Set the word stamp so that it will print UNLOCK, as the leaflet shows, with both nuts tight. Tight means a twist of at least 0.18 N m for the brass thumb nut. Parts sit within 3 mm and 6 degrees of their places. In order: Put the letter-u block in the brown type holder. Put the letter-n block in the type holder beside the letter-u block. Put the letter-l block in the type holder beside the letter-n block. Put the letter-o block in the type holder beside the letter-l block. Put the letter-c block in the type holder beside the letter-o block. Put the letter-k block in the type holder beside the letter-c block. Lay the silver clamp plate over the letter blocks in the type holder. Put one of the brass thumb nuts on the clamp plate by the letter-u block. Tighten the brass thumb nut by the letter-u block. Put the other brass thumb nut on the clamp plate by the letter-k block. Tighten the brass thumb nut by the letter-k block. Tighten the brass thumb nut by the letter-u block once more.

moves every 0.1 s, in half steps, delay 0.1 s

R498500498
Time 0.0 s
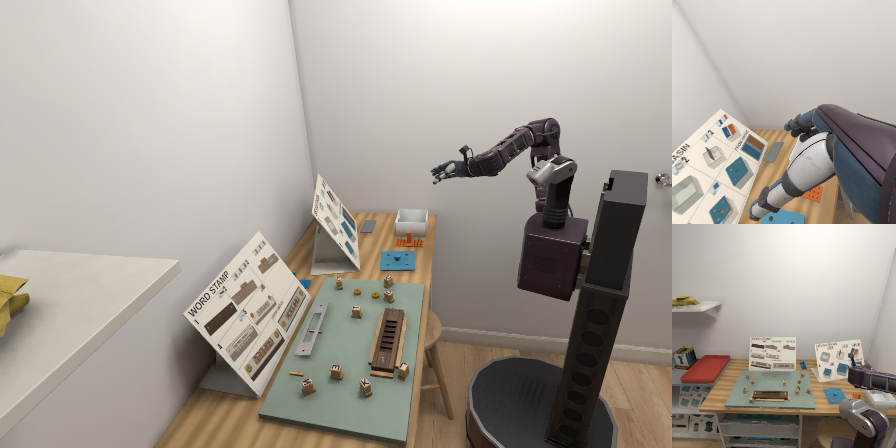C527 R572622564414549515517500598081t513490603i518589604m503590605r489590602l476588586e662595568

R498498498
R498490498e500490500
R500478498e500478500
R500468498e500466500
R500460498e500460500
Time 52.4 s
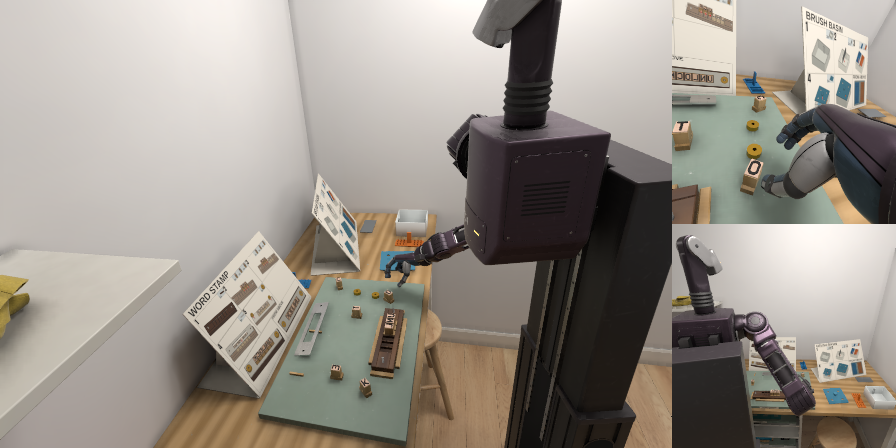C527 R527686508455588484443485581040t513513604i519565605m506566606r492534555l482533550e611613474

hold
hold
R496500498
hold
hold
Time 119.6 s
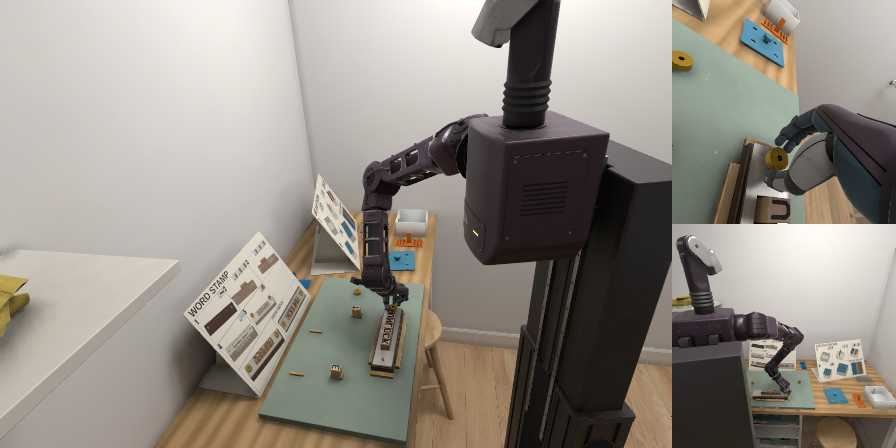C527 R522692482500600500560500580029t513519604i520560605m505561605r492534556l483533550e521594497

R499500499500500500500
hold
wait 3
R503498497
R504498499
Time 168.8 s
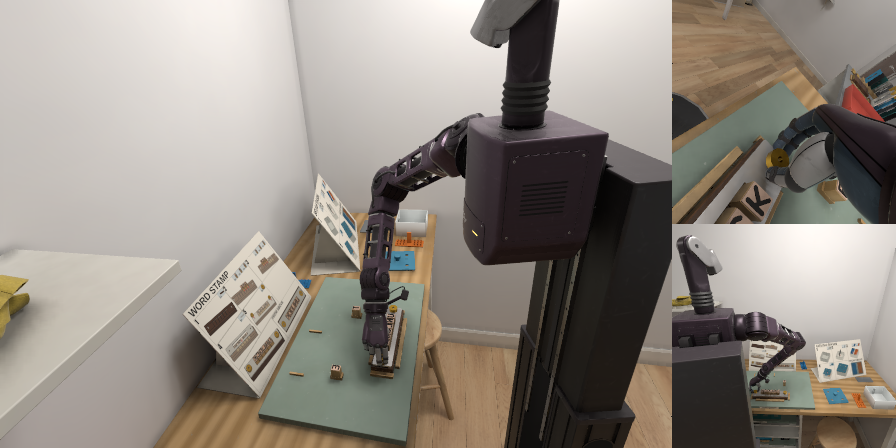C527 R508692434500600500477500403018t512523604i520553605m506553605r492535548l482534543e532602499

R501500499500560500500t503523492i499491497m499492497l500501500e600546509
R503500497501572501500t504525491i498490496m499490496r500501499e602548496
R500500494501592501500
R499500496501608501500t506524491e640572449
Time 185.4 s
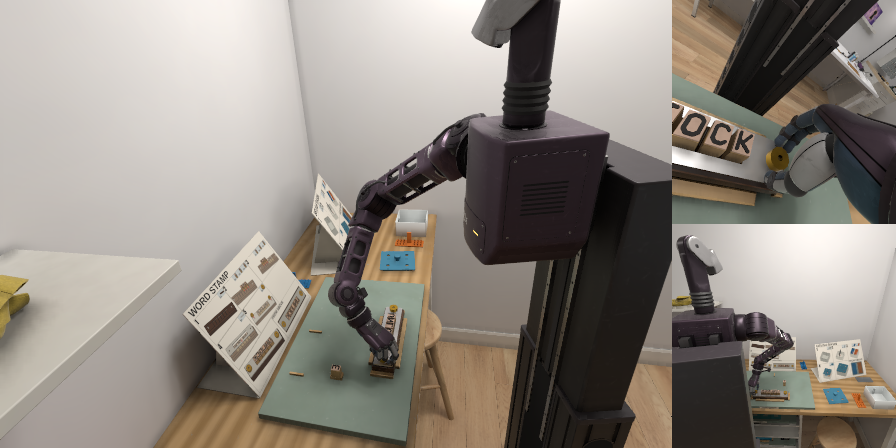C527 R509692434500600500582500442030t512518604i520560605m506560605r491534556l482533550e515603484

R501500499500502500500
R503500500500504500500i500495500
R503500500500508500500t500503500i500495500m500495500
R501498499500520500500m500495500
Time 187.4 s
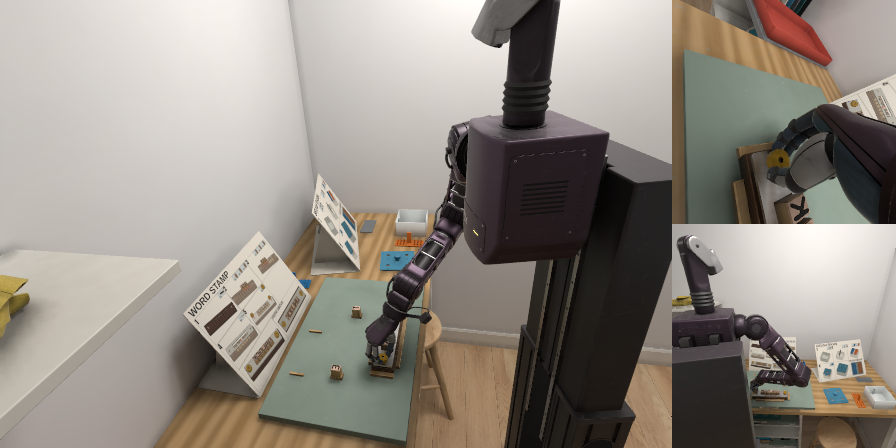C527 R508692434500600499404500471017t511523604i520551605m504554606r492534549l482533544e581626479

R501502501501612499500e569538340
R503502500501612499500t504523492i498490497m500487494r500501499l500501499e522528372
R501500499503608500500e489522396
R500500497503576500500
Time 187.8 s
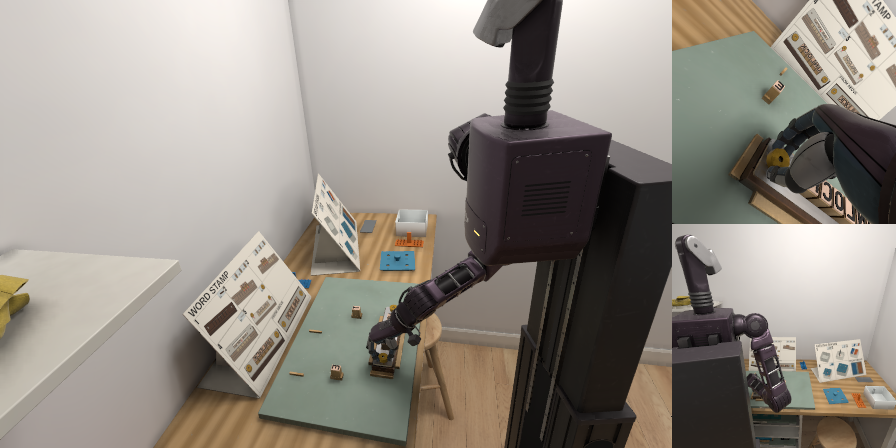C527 R509692434500600499411500546017t512524604i520552605m504554606r492535548l482534543e588633452

hold
R502498496501508499500
Rt502520493m500488494r500501499
R500500497t501516495i499491497m500489495
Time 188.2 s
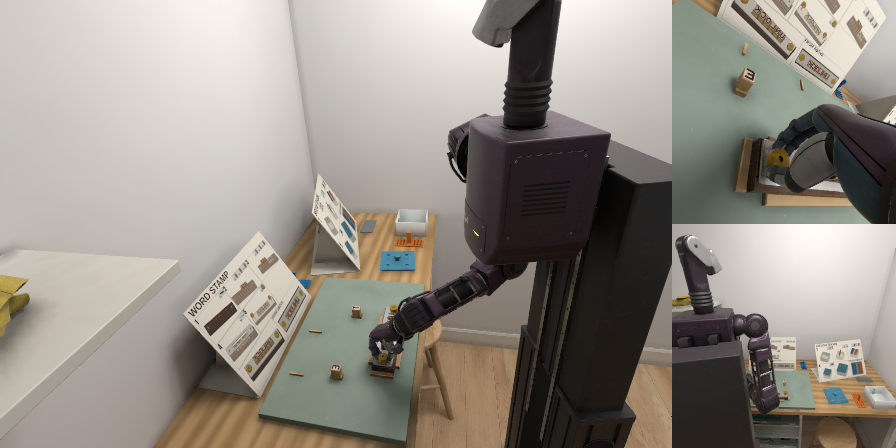C527 R509692434500600500425500566017t513524604i520552605m505554606r492535547l482535543e587633447

Rt501510497i499495498m500493497
R500498497500498500500t500502500i500499500m500499500r500499500
R500496497500494500500t500499500i500502500m500502500r500499501
R500494497500488500500t500497500i500504500m500504500
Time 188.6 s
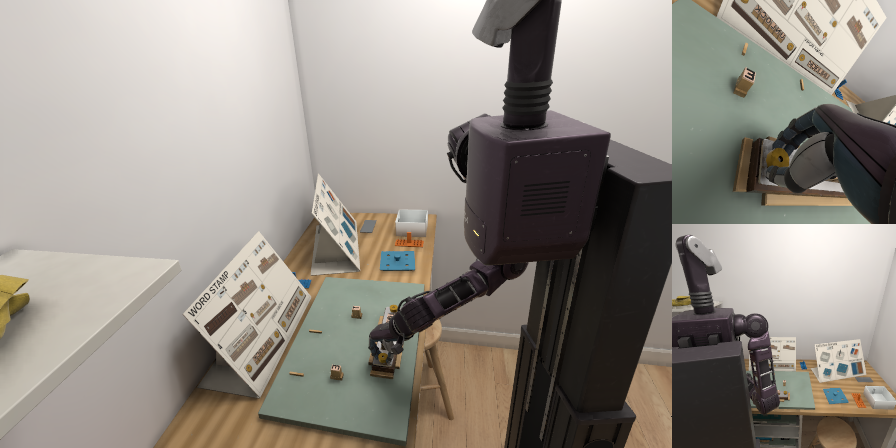C527 R509692434500600500424500565020t513522604i520554606m505555606r492535547l482535543e587633448

R500490497500468500500t500494500i500507500m500506500r500500501l500500501
R500486497500434500500m500505500r500500503e495486596
R499488499500406500500t500497500i500504500m500503500r500499503l500498504e479474638
R499494501500394500500m500500499r500499506l500499503e456462654
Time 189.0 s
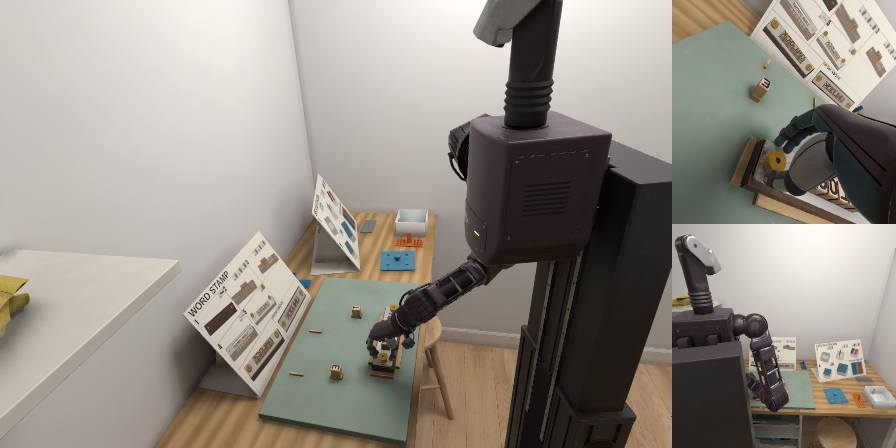C527 R509690434500600501404499529031t513517604i520560606m505561606r492535550l481534544e586630464

R499498499499390499500t500501500l501499505
R500498497499390499500
R500498497499390499500r500500502l501499502
R500500500499390499500l500500501
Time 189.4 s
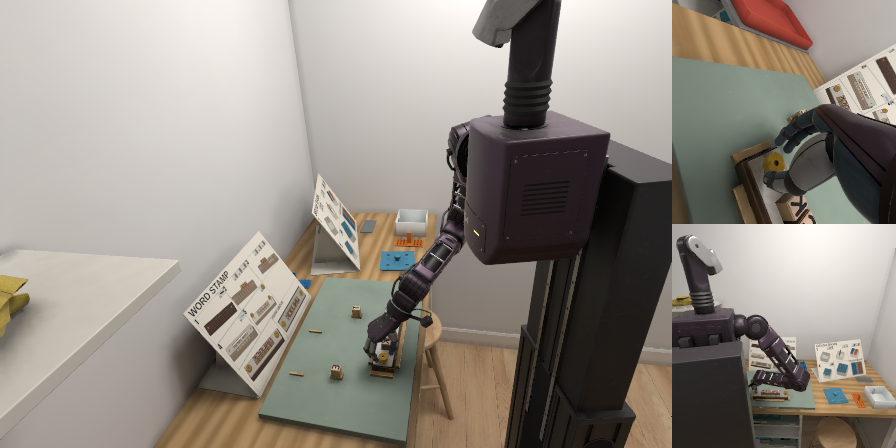C527 R509689433499600501412500453030t513518604i520561605m505560605r492534554l482533549e570620491

R500500503499394499500
R498500504500404497500l500500501e371430542
R498500504500412497500
R499498499499420499500e373438500
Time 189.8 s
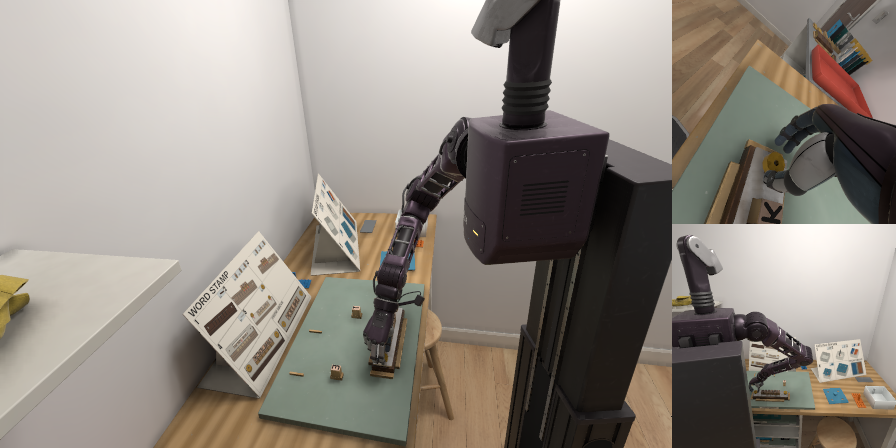C527 R509690433500600500462500408030t513518604i520561605m505560605r492534555l482533550e544606501

R496498504500426500500e383442487
R496498504501430499500
R496498501501420499500
R500498497499404499500
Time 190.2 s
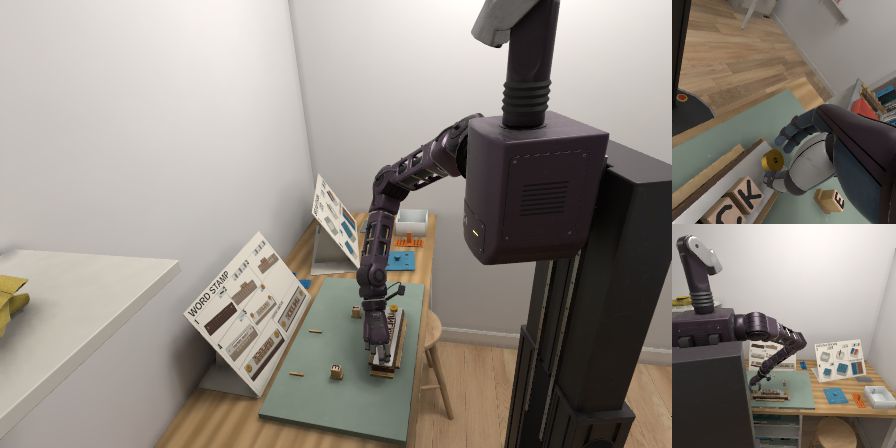C527 R509690435499600501513501401030t513518604i520561605m505560605r492534555l482533550e525599497

R502500496499392499500
R499504496500390497500
R497510497501390499500e441512426
R499514499501390499500e442510421
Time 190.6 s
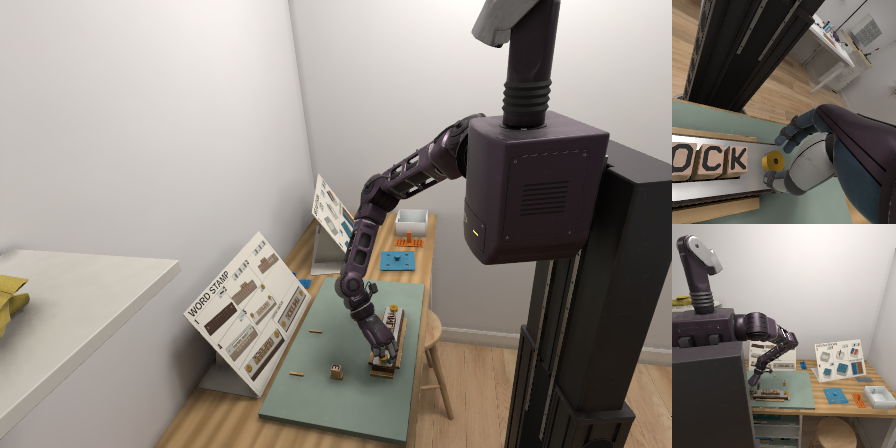C527 R509691434500600499578500437030t513518604i520561605m505560605r492534555l482533550e516602486

R499510499503416500500
R499504499503458500500
hold
hold
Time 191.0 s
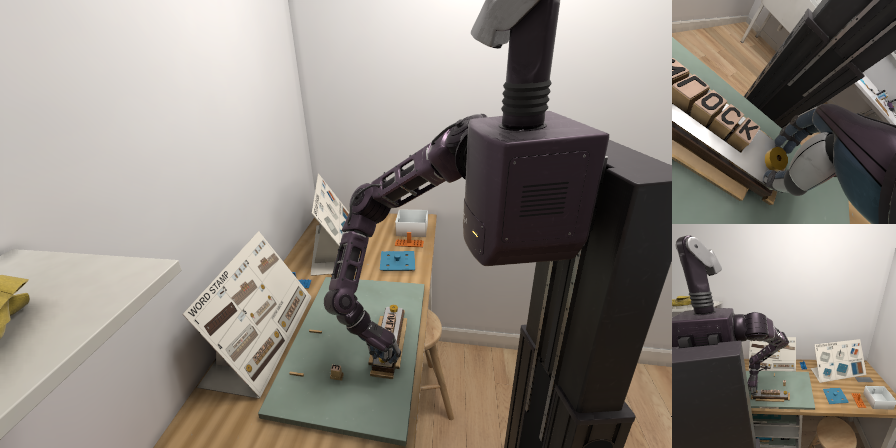C527 R509692434500600500596500471030t513518604i520561605m505560605r492534555l482533550e510603478

hold
R500500497500502500500t500505500i500495500m500496500
R499500499
R499500499500504500500t500505500i500494500m500496500
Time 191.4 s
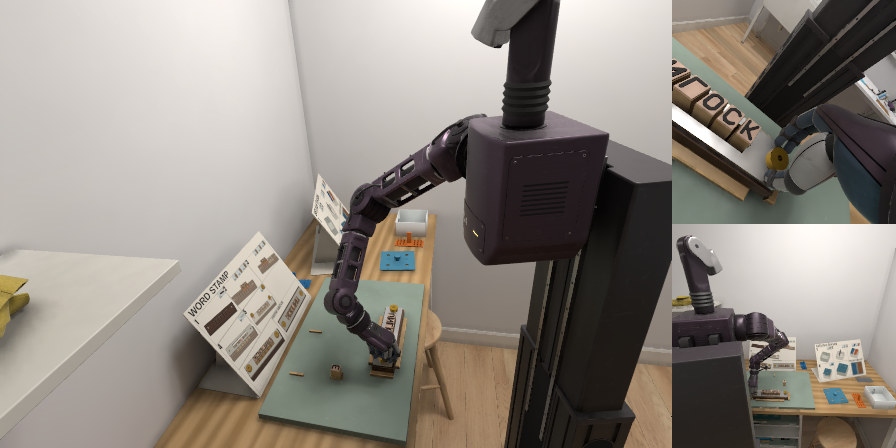C527 R509692435500600500595500470024t513521604i520557606m505558605r492534555l482533550e511603478

R501500499500508500500t500504500i500494500m500495500
R501500499500520500500t500502500i500499500
R501500499500538500500t500499500m500495500
R501500499501570501500t501509498i499495499m500497499
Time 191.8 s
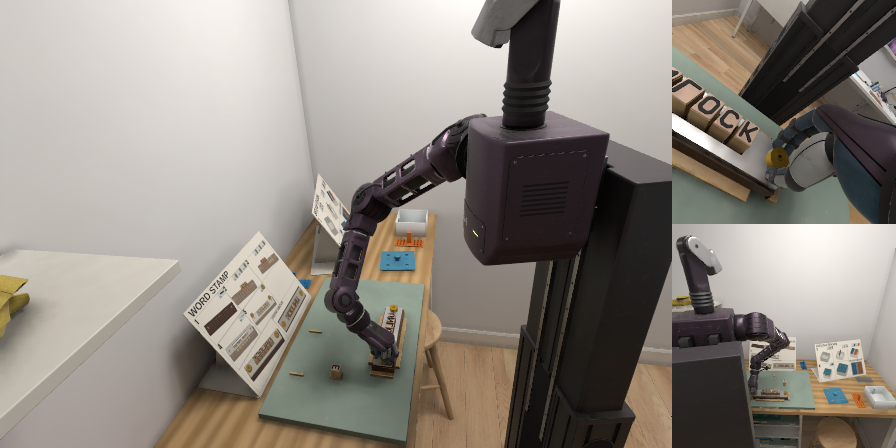C527 R509692434500600500590500457021t512522605i520555606m505555606r492534555l482533550e513603481

R501500499501598501500t502518495i498489497m500493497r500500498l500500498e548494562
R501500499500612500500t504526491i498487496m500490495
R500500497499612501500t504524491r500500497l501500498
R500500497499596501500t504524491i498487496m499488495l501500498e543488547
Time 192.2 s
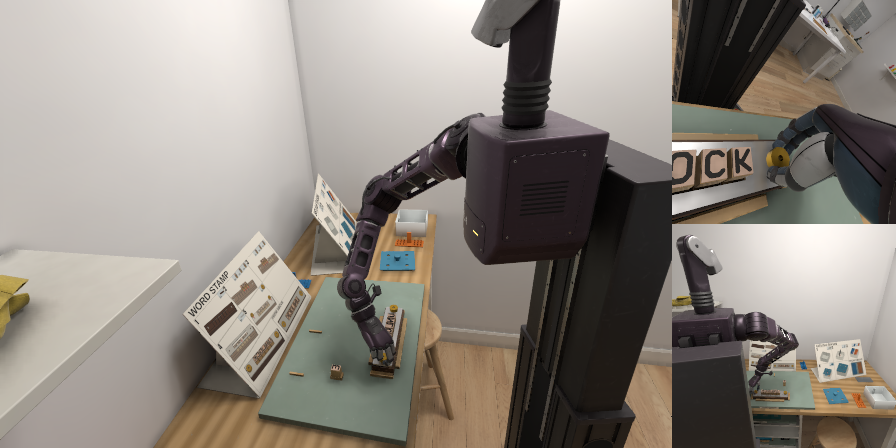C527 R509693435500600501538501408017t511524604i520553605m505555605r492534553l482533548e523602493

R500500497499576501500r500500498
R500500497500566500500r500500498l500500498e522490524
R502500496500562500500t504517495i498491497m500491496r500500498l500500498e544508522
R502498493499564501500t504518494i498490497r500500498
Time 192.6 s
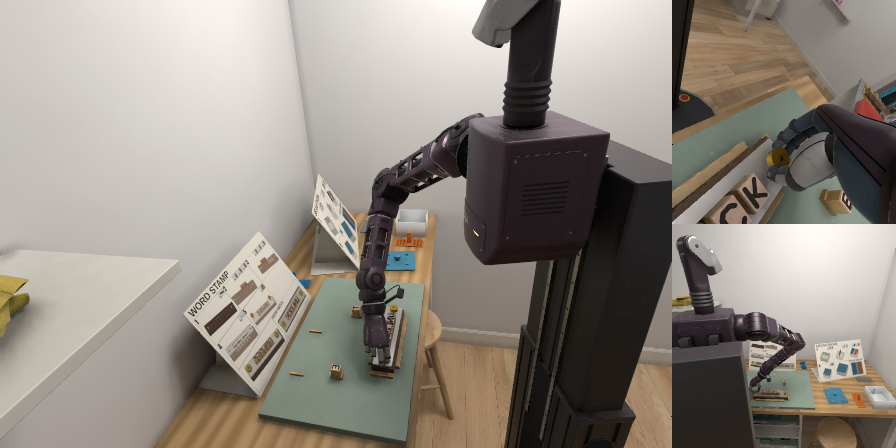C527 R509693434500600501489501401017t512524604i520553606m504554605r492534551l482533546e529601498

R502498496499564501500r500500498l500500498
R500500497500566500500t504522492i499489496m500490496r500501498e605548505
R500500497501576499500t505524491i498488496m500488495l500501498e607550492
R500500494501592501500t505524491e623560472
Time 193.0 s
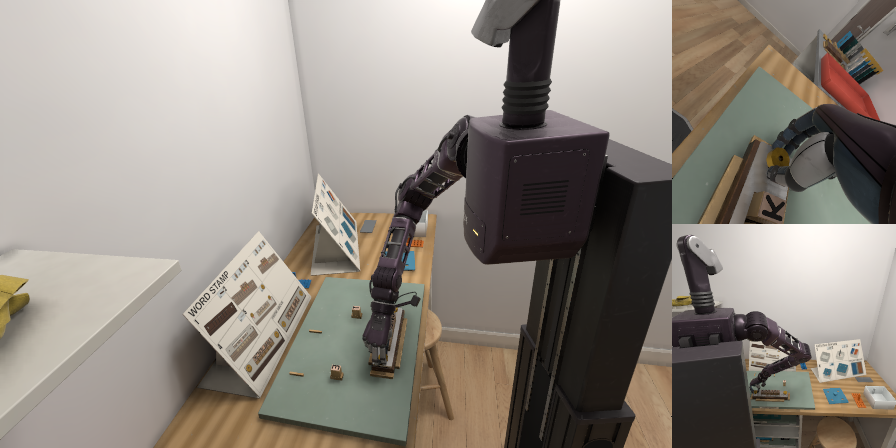C527 R509692434501600500445500416017t511524604i520552605m505554605r492534548l482533544e550610499

R499500496501606501500r499501499
R499500499501614501500t506525491l500501499
R499500499501618501500
R500500500501620501500e612562355
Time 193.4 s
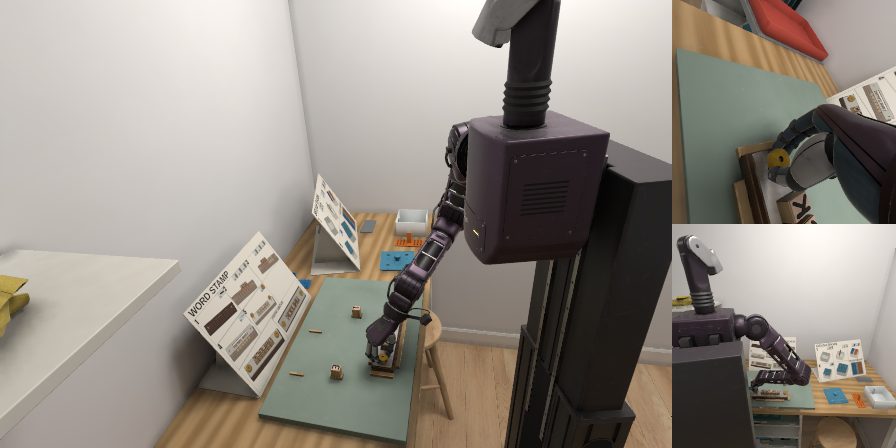C527 R508692434500600499403500478017t510524604i520552606m506555605r491535547l482535543e576625483

R500500500503618500500t508525491r500501499
R500500500503618500500e545538341
R503500497503594500500
R503500497501552499500t510524491m498486494
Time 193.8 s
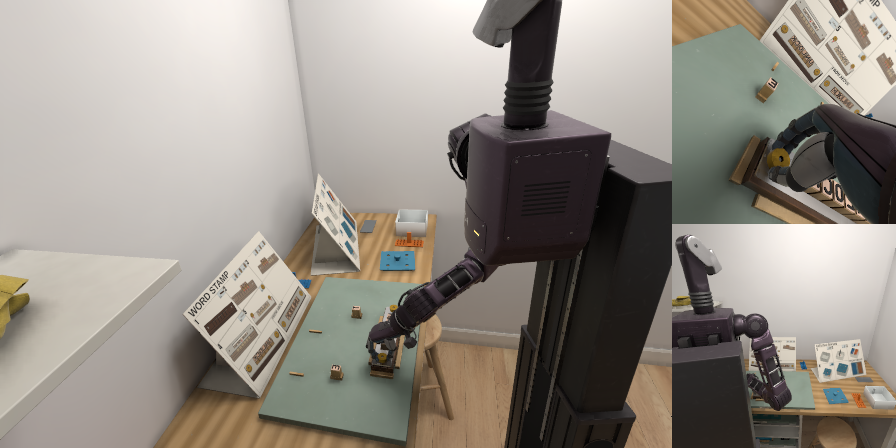C527 R508692434499600499414499552017t509525604i520552606m506555606r491536547l482535542e587632454

hold
hold
Rt512524491
Rt509519494i498491497m501490496
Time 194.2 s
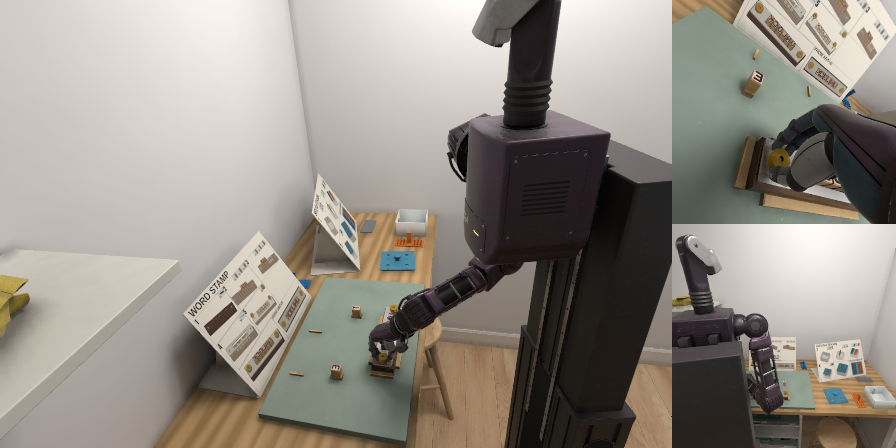C527 R508692434500600500418500558016t509525604i520552606m504554605r491536547l482535542e587633451

R501500499501500499500t503506499i499497499m500497499
R500500497501498499500t499499500i500501500m500501500
R500500497500490500500t499497500i500503500m499503500
R501500499500476500500t500495500i500505500m500505500e497496538
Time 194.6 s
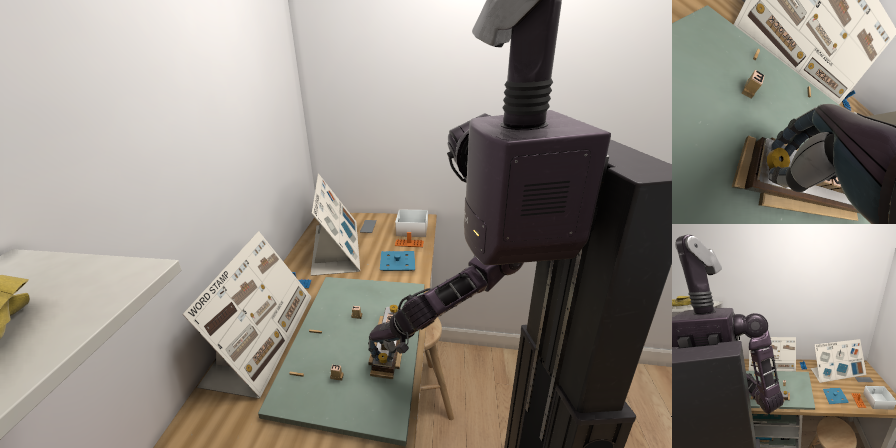C527 R508692434500600500417500555020t508523604i521554606m504556606r491536547l482535542e587633452

R500500500500442500500t503494500i500509500m501507500r500499504l500499501
R499500499500410500500t503496500i499508499m501505499r500499503l500499504
R499500499499390499500t503498500i499504500m501501500r500498506e446458649
R500498497499394499500t502500500i499500500r500500503l501499505
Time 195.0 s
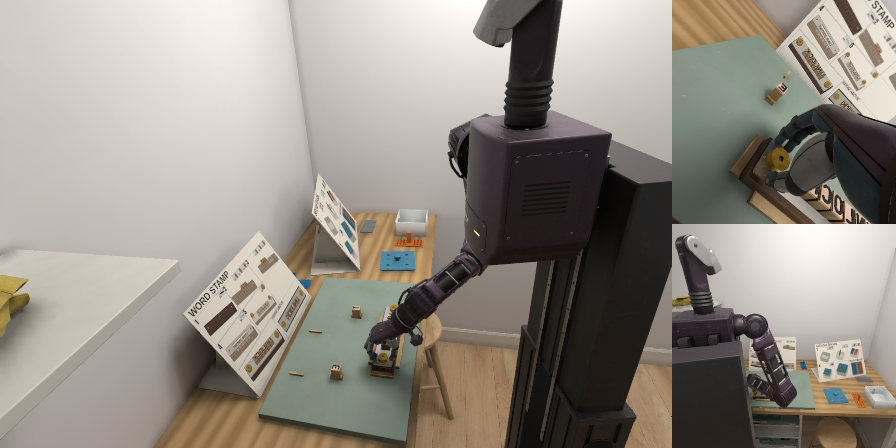C527 R509693434500600501400500504032t511518604i520562605m505562605r492535550l482534545e582628474

R500498500499430499500m501498500r500500503
Rr500500502l500499503
R502500496499494499500i500499500
Rr500500502
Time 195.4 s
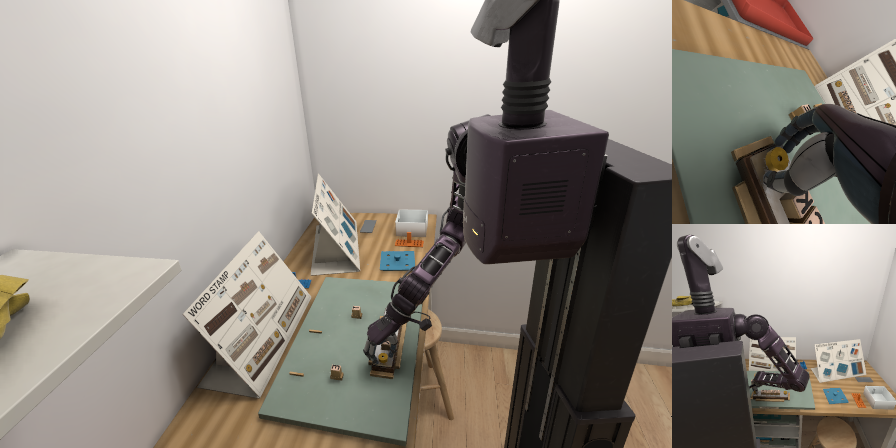C527 R509692434500600500404500473030t512518604i520561606m505560605r492534554l482533549e575623485

Rr500500501
R497500500r500500501l501500501
hold
R496500501
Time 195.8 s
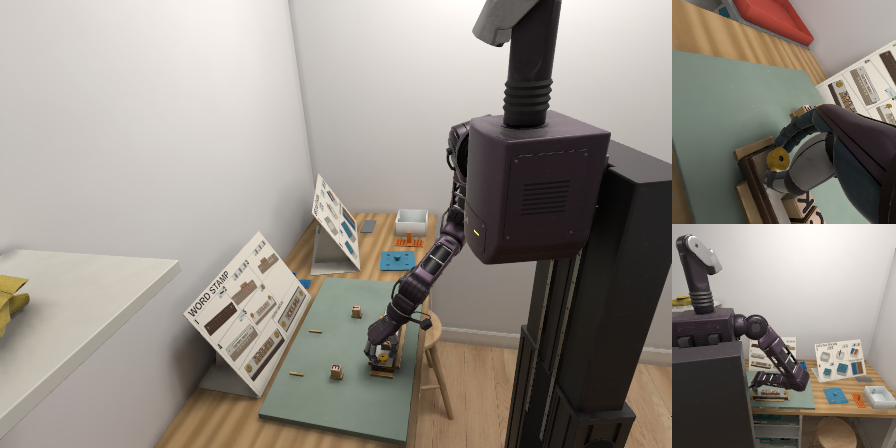C527 R509692434500600500404500473030t512518604i520560606m505560605r492534555l482532550e575623485

hold
hold
hold
Rt500505500i500494500m500495500
R500500497
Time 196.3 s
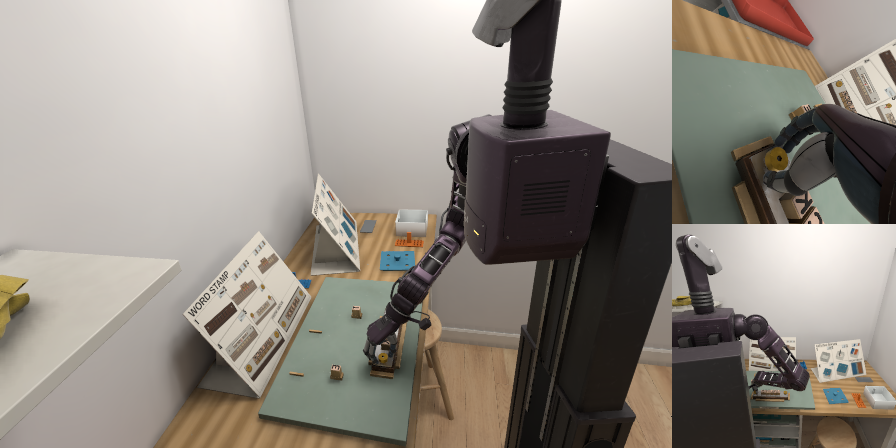C527 R508692435500600500404500473028t512519605i520559606m506560605r492534555l482532550e575623485

Rt500505500i500494500m500495500
R500502497500502500500t500505500i500494500m500495500
Rt501500500i500499500m500495500
R500500497500506500500t501511497i499493498m500495498l500500499
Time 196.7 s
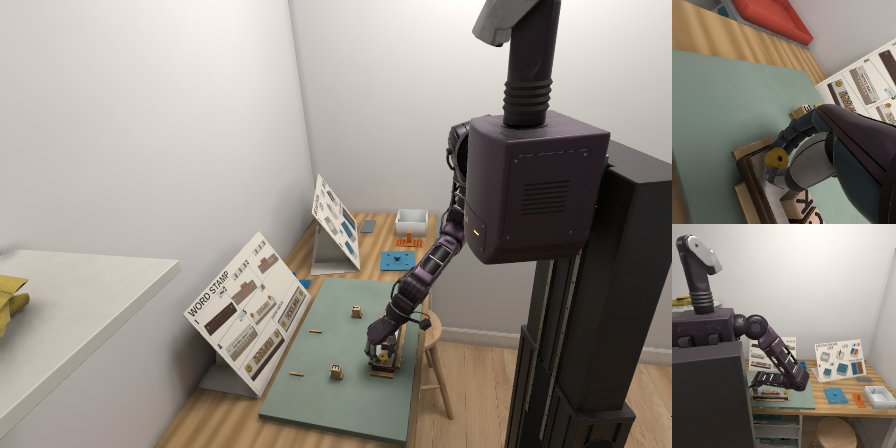C527 R508692434500600500404500474020t512522605i520554606m506554606r492534555l482532550e575623485

R500500497500518500500t503523491i498488495m499490495r500500498l500500498
R500502497500532500500t504533485i498483493m499486492
R500500497501550501500t505531486m499487493r500500498l501500498e538526441
R499500499501564501500t506531487i497483494m499486494r500500498l501500498
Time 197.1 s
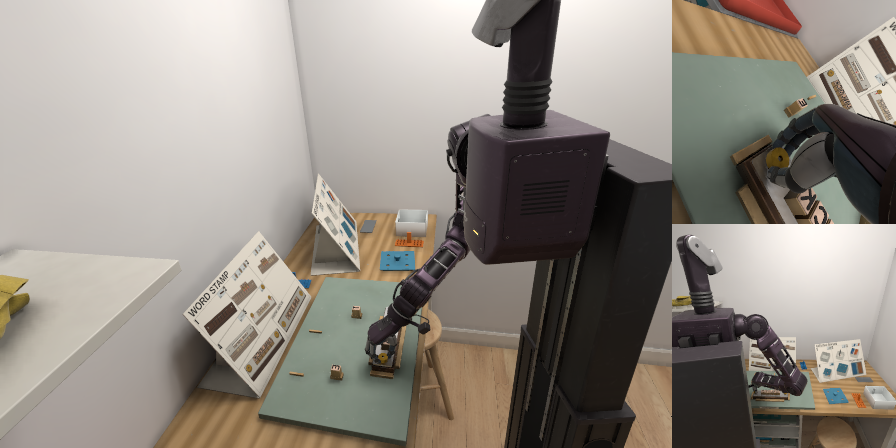C527 R509693434500600500400500494016t509525604i521553605m505553604r492534553l482532548e580627478

R499500499500570500500r500500498
R499500499500566500500t510530487r500500498l500500498
R499500499503560500500
R500500500503552500500t515529487m500484493r500500498l500500498
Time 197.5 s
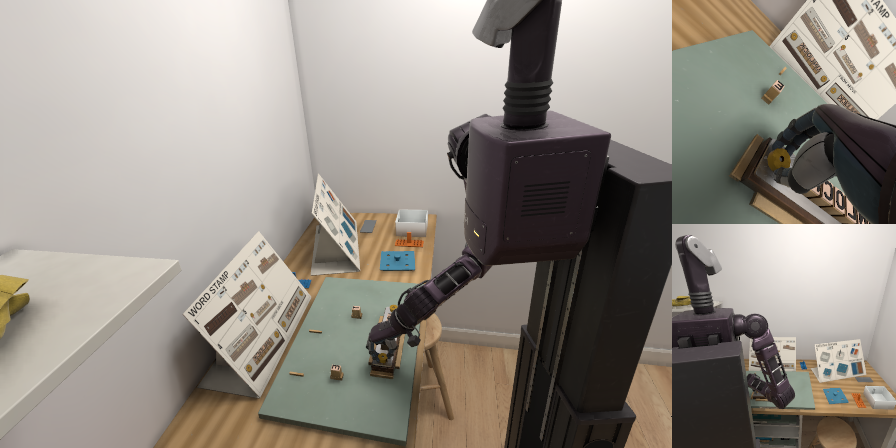C527 R508693434500600500408500539014t504526603i520551605m504554605r492534551l483533546e587632459

R501500501501532499500
Rt517530487r500500498l500501498
hold
Rt518530486r500501498
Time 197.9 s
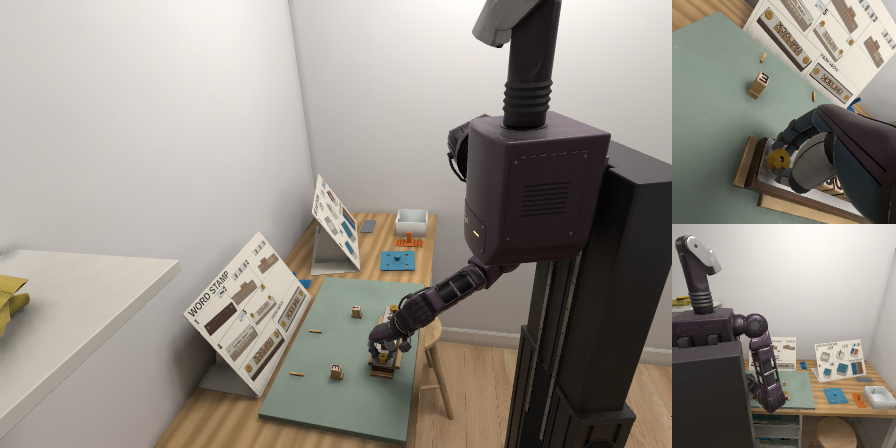C527 R508693434500600500414500551014t505525603i520551605m504553605r492534549l482533544e587633454

hold
Rt510516495i498492497m501492497
Rt499500500i500499500m500500501r500499501
R499500499500494500500t499498500i500502500m500502500r500499501
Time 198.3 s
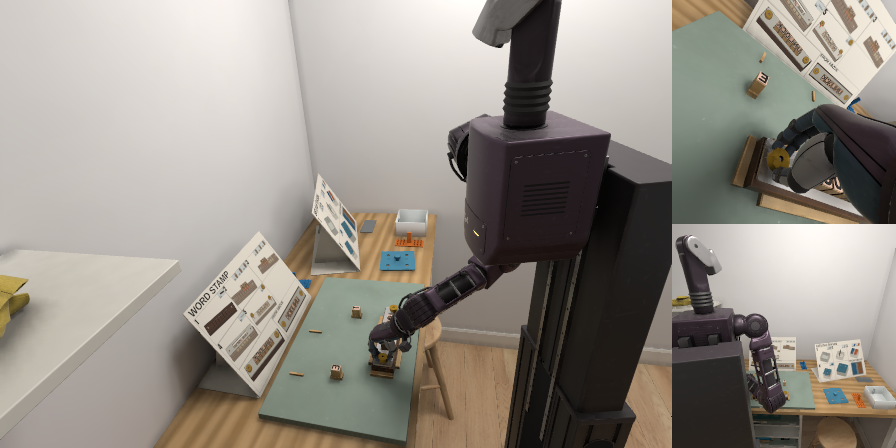C527 R508693434500600500414500551016t505525603i520552605m504554605r492535548l482533544e587633454

R499500499500486500500t499496500i500504500m499504500e494496527
R500500500500462500500t502493500i500508499m500508499r500500502l500500501
R499500499500430500500t506493501i499508500m501507500r500500503l500498502
R499498499500406500500t506496501i500505500m501503500r500499503l500499504
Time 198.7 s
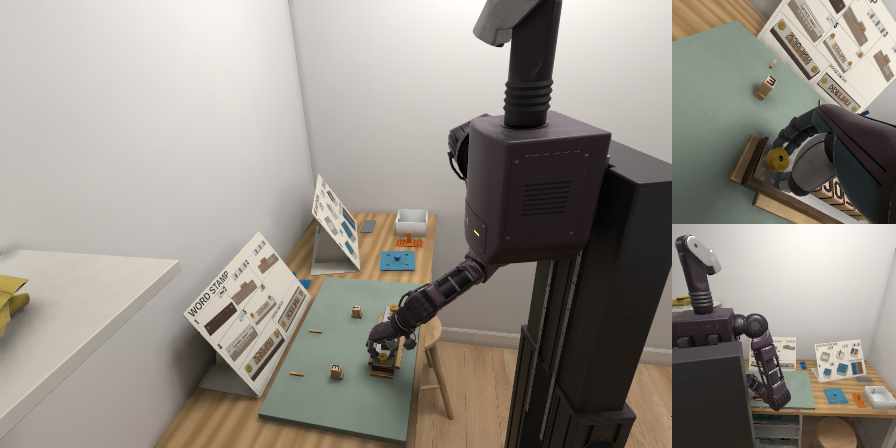C527 R508693434500600500404500527029t506518604i520559605m504561605r492534550l482533545e585631465

R497498500499396499500t505500501r500499503e434454641
R499498501499418499500t503501500m501499500r500500502
R500500503499458499500t502501500i500499500r500500502l500500501
Rl500500501
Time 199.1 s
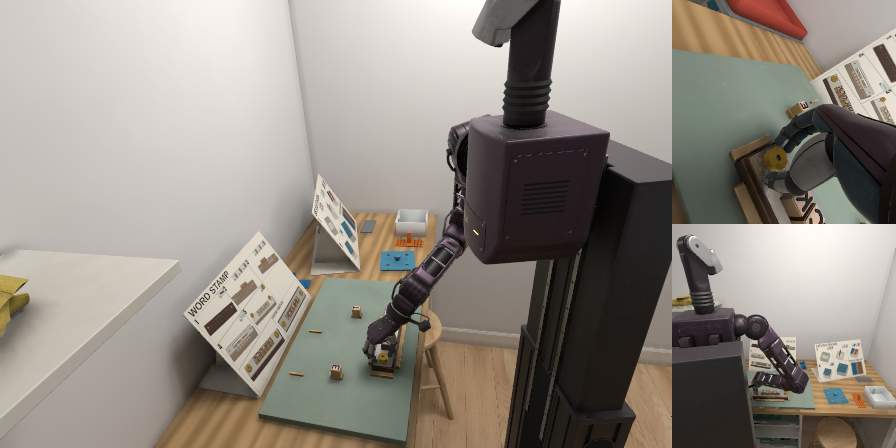C527 R508693435500600501403500474030t511518604i520561605m505561605r492533553l482532548e575624485

Rr500500502l500500501
Rl501500501
R499500499l501500501
hold
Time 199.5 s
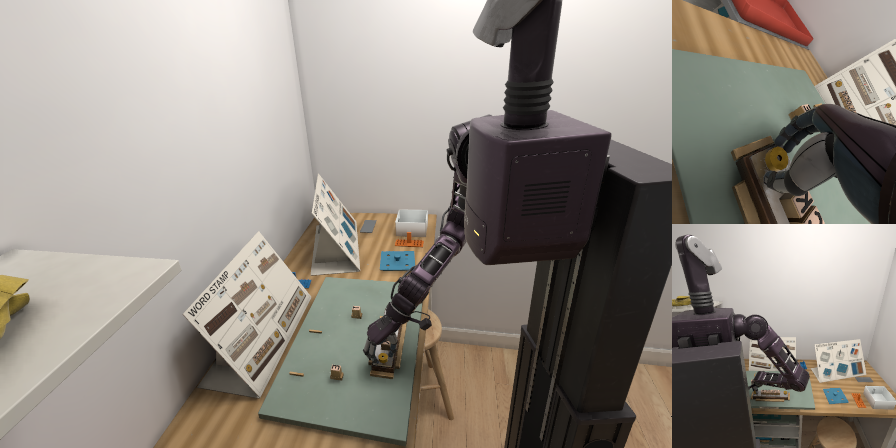C527 R509692435500600500404500473030t512518604i520560605m505561605r492533555l482532549e575623485

Rt501505500i500495500m500495500l500501501
R502500496
Ri500495500m500495500
Rt500504500i500495500m500495500
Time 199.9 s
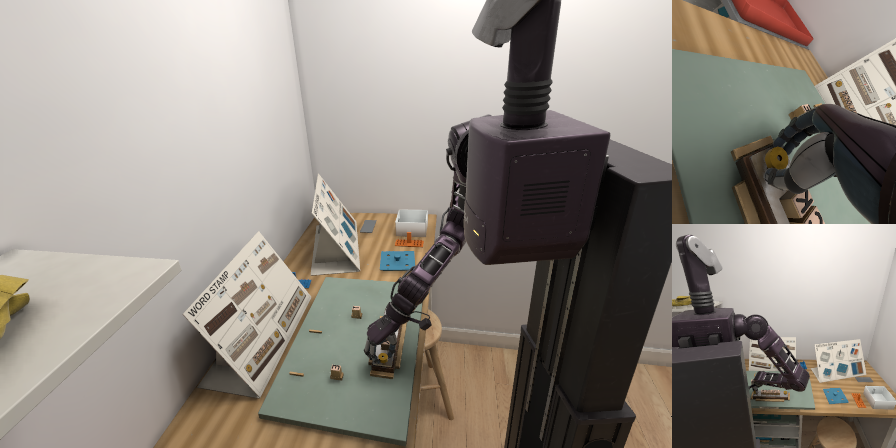C527 R509692435500600500404500473022t513522605i520556605m505556605r492533555l482533550e575623485

R499500499500502500500t500499500i500495500m500495500
Rt500501500i500499500m500499500
R500502497500510500500t501513496i499494498m500495497r500501499l500500499
R500502497500524500500t503526491i498489496m499490495r500500498l500500498
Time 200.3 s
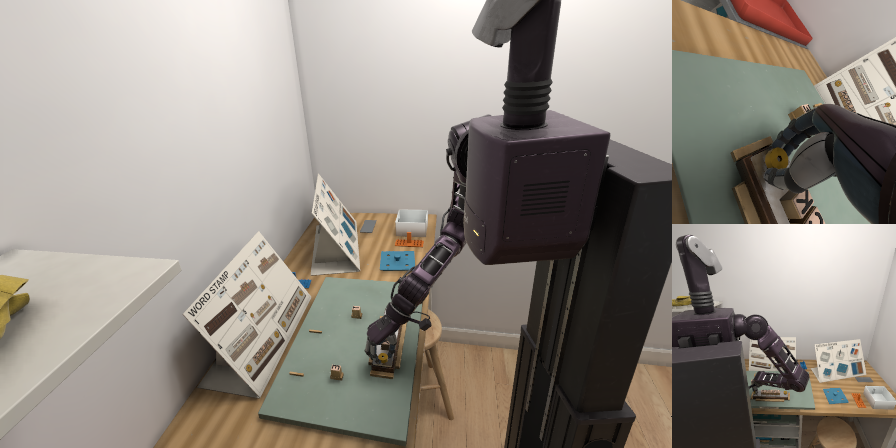C527 R508693434500600500403500476020t512522605i520554606m505554605r492533555l482533550e576624484

R500500497500544500500t504533486i497485494m499486493r500500497e535522449
R499500499501560501500t504530486l501500498
R499500499503568500500t506530487i497485494m499484493r500500498l501500498
R500500500501568499500m499482492r500500498
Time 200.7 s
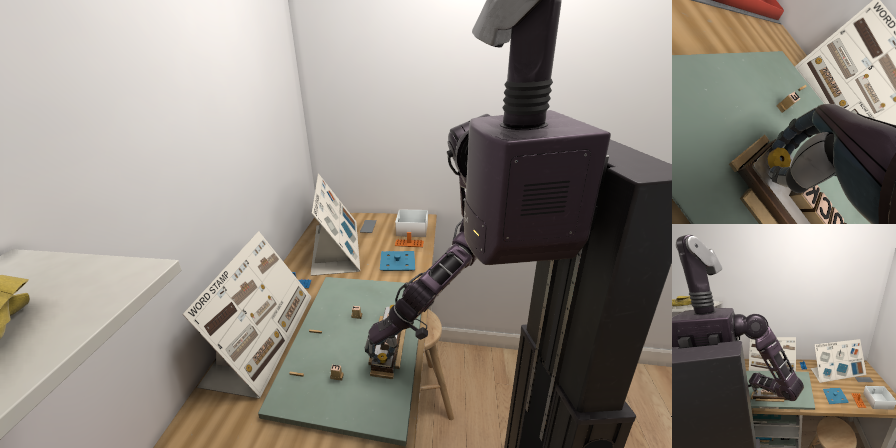C527 R508693434500600500401500513016t507526603i520552605m505556605r492533552l483533547e584629470

R499500501501562499500t511529487r500500498l500500498
R500500503503556500500r499500498l500500498e511514425
R501500504503542500500t515529487r499500498
hold
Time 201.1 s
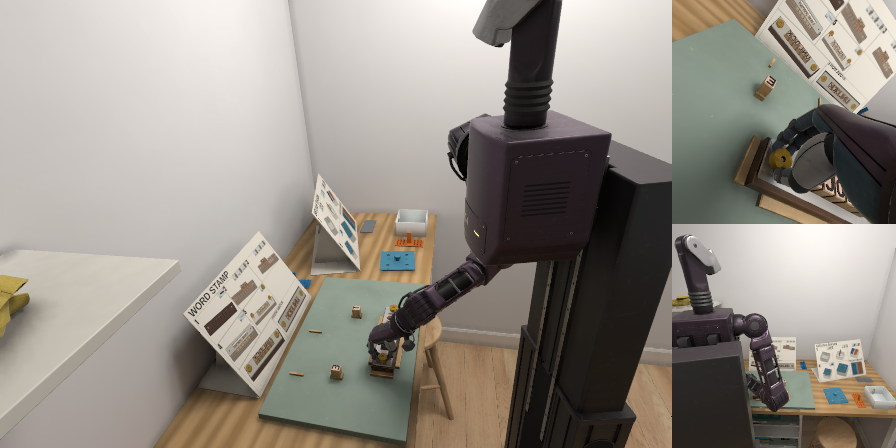C527 R508693434500600500413500549014t504526603i520551605m503554605r492533550l482533545e587632455

Rt517529487r500501498l500501498
R501500504500502500500
Rt518530486
hold
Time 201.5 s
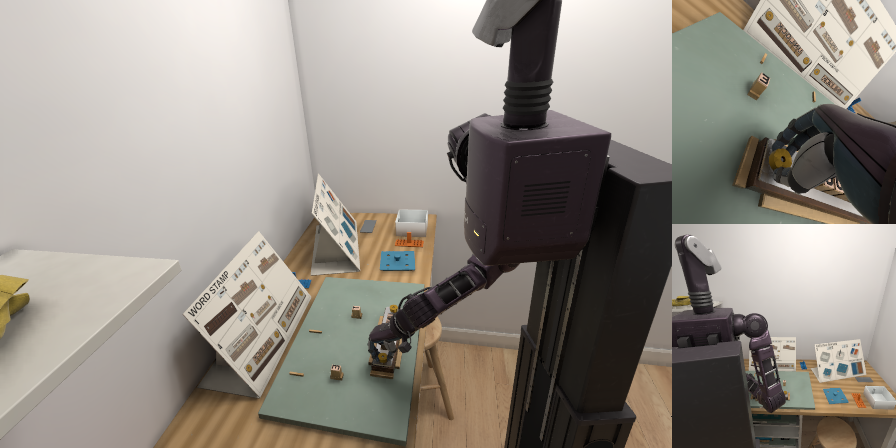C527 R508693434500600500414500551014t505526603i520551605m503554605r492534548l482534543e587632454

Rt514524491i498490496m501487495r500501499
R500500503501500499500t505508498i499496499m501496498r500501500
R500500503501498499500t499499500i500501500m500501500r500500501
R500500503500490500500t499497500i499503500m499503500r500499501
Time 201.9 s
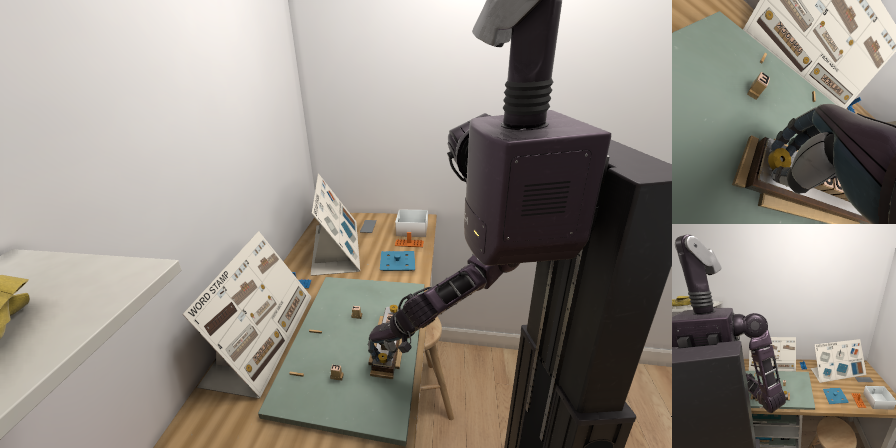C527 R508693434500600500414500551016t505525603i521551605m503555605r492535548l482534543e587632454

R500500503500478500500t500495500i500505500m499505500r500499500
R500500503500446500500t505493500i500508500m501507500r500499503l500500502
R497498500500414500500t506494501i499507500m502503500r500500504l500499503
R497498500500398500500t506497501i499505500r500500503l500499505e445460642
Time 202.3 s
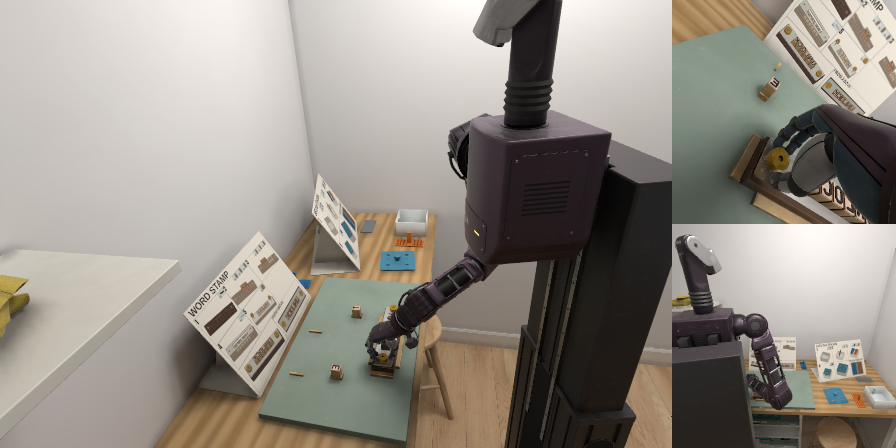C527 R508693435500600501402500519030t508518604i521559605m503561605r492533550l482534545e585630467

R499498499499402499500t504500501i499501500m502499500r500501504
R500498500499436499500l500499503
R500498500499472499500l500500501
Rr500500502l500500501
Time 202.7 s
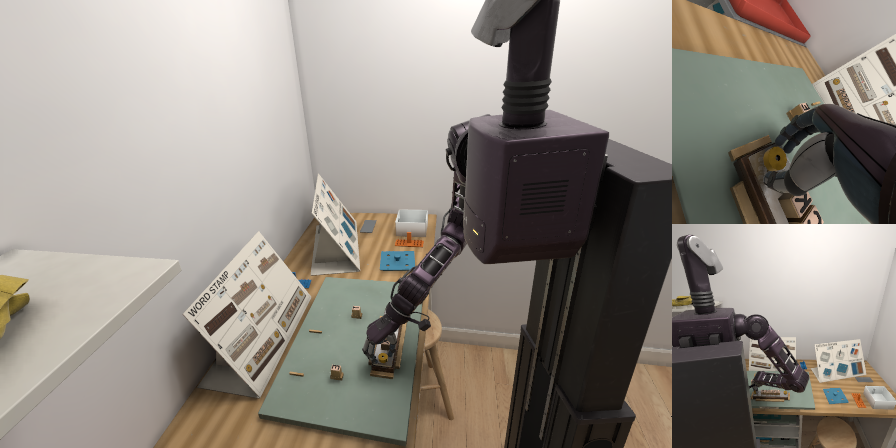C527 R508692435500600501404500473030t512518605i520560605m505560605r492534554l482533549e575623485

Rl500500501
hold
hold
R500502497t501506500i500496500m500495500
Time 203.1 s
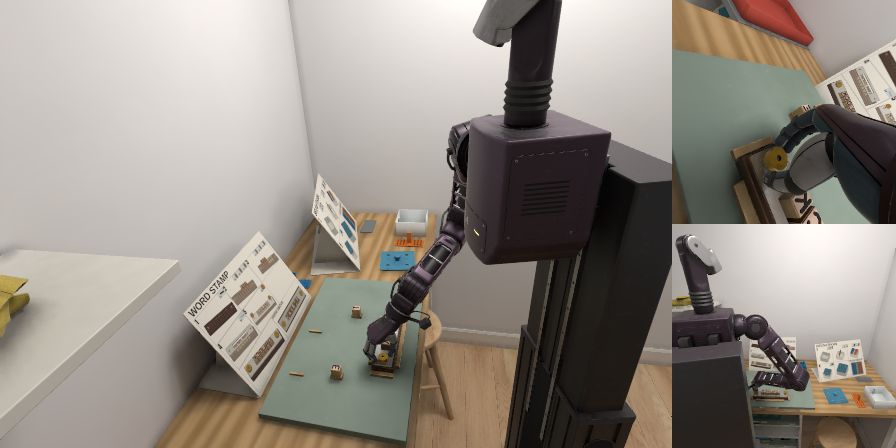C527 R508692435500600500404500472030t512518605i520560605m505560605r492534555l482533550e575623486

R500502494500502500500
Rm500495500
R500500497t500500499i500496500m500495500
R499502499500502500500i500496500m500495500
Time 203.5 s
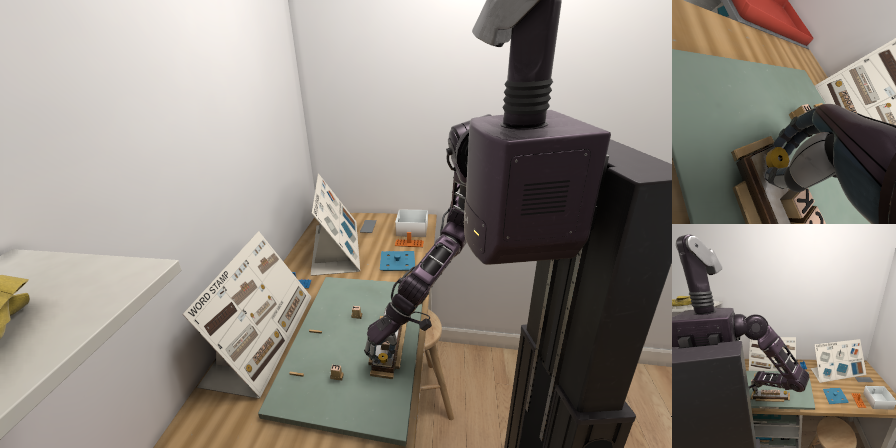C527 R509693434500600500404500473021t512522605i520556605m505555605r492534555l482533550e575623485

R499502499500506500500m500500499
R500500497500518500500t501502500i500501500m500499499
R500500497500532500500t502514497i499496499m500494498r500500499l501500499
R500500497500550500500t503526492i499491497m499488496r500500497l501500498
